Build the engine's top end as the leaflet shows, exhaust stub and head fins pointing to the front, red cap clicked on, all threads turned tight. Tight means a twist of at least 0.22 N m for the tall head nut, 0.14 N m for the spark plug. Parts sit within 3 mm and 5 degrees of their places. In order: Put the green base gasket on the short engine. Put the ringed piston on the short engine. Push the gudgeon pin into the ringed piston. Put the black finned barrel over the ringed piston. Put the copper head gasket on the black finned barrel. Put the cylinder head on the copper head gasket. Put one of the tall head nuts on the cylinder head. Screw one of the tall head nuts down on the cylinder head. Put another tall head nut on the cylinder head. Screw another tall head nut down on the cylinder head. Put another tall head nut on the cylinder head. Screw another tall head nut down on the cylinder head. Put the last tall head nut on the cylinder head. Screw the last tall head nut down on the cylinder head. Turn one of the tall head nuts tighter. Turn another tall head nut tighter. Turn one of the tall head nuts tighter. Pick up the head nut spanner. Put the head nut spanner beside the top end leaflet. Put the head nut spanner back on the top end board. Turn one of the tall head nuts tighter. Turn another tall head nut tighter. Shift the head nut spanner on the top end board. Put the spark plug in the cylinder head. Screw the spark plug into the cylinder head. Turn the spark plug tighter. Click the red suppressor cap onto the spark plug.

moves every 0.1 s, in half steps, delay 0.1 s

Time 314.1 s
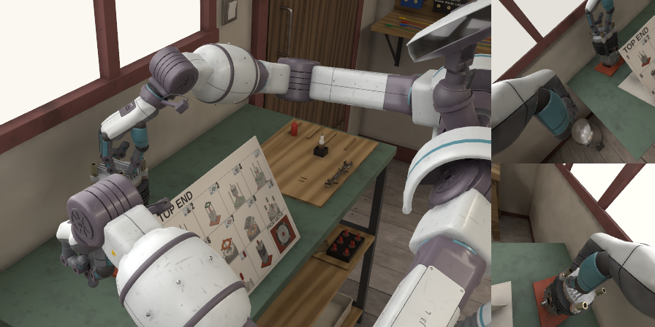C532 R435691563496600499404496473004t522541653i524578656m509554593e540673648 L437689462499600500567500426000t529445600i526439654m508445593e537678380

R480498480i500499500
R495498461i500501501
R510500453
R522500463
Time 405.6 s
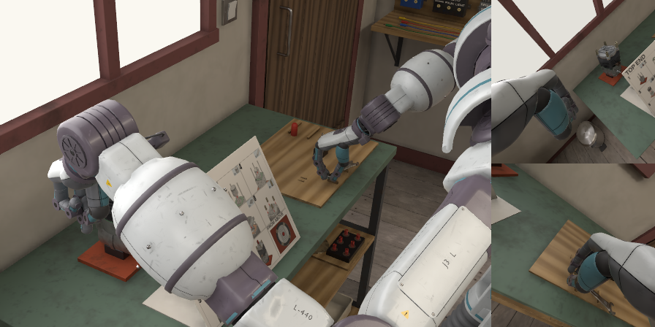C532 R567746649499600500415499552007t522544653i530570653m505574655e684644686 L437661463500600500567500426000t529445600i526439654m508445593e537657387

R500500500
R499500499503500497500
R499500499504500496500
R499500499504500496500
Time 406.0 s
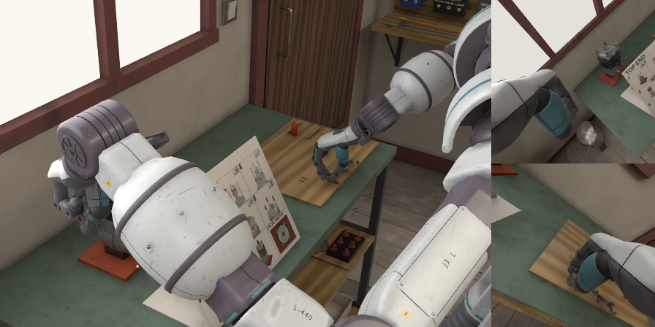C532 R567746649500600501415499552007t522545652i530570654m505574655e684645686 L437661463500600500567500426000t529445600i526439654m508445593e537657387

R501500499504500496500
R500500500505500497500
R499498499505500497500
R499500499505500497500
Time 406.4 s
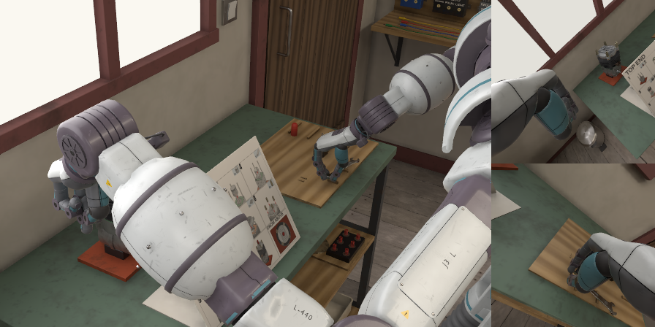C532 R567746649502600505415499552007t522545652i530570654m505574655e685650685 L437661463500600500567500426000t529445600i526439654m508445593e537657387

R499500499504500496500
R500500500505500494500
R499500499507500495500
R499500499505500497500
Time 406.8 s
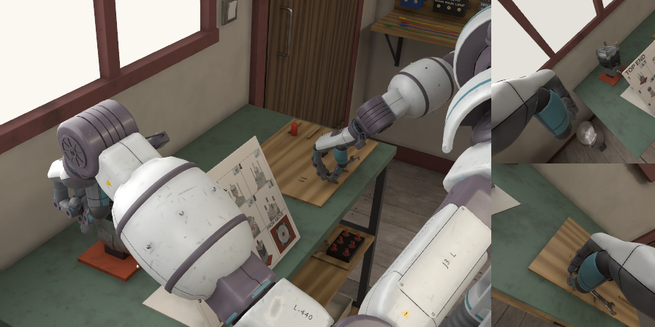C532 R567746649505600507415500552007t522545652i530570654m505574655e685654684 L437661463500600500567500426000t529445600i526439654m508445593e537657387

R500500500504500496500
R501500499
Rt503528489m501486493
hold
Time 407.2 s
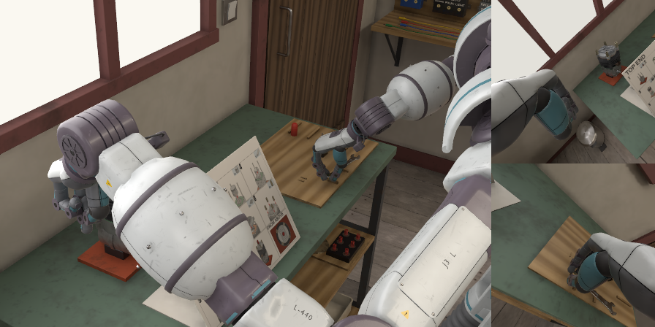C532 R568746649507599510415501552007t522545652i530570654m505574655e684658683 L437661463500600500567500426000t529445600i526439654m508445593e537657387

hold
hold
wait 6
R493494499
R487486496
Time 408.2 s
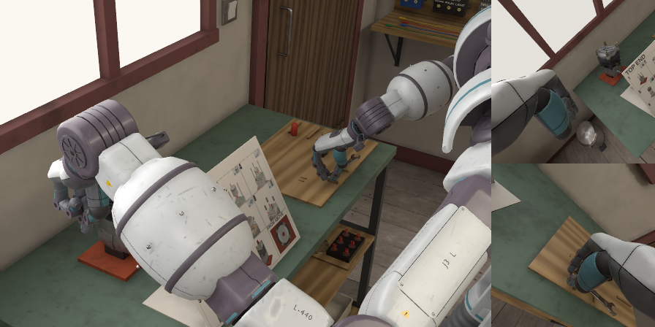C532 R568746649507599510415501552007t522545653i530570654m505574654e684658683 L437661463500600500567500426000t529445600i526439654m508445593e537657387

R478478494
R470470492
R460460488
R451452486
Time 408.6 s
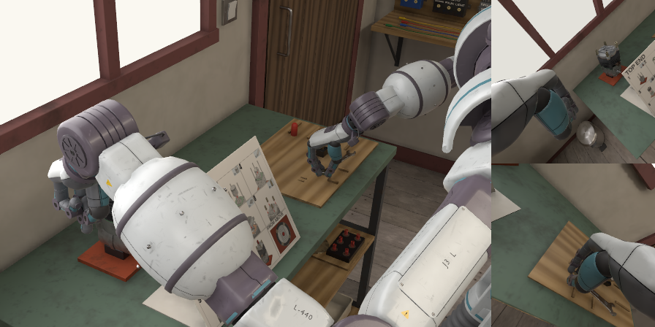C532 R562741648507599510415501552007t522545653i530570654m505574654e682662682 L437661463500600500567500426000t529445600i526439654m508445593e537657387

R441446485501498501500
R432442482501494501500
R427442480501492499500
R424444480501490499500
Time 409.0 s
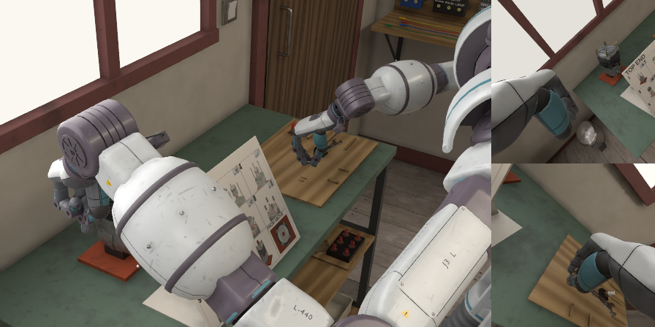C532 R552731645507599510414500551007t522545653i530570654m505574654e674674680 L437661463500600500567500426000t529445600i526439654m508445593e537657387

R421446480500486500500
R421448480500484500500m502485492
R421450480500482500500
R421452477499482501500
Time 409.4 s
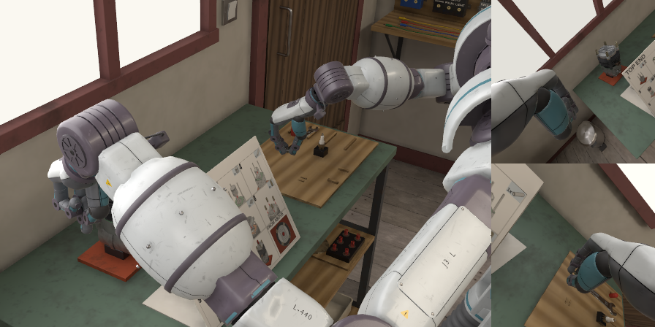C532 R534718640507599511409501541007t522544653i530570654m506574654e657684677 L437661463500600500567500426000t529445600i526439654m508445593e537657387

R420452479500482503500
R420452479501482501500
R421450480500482500500e410502492
R421452480500482500500
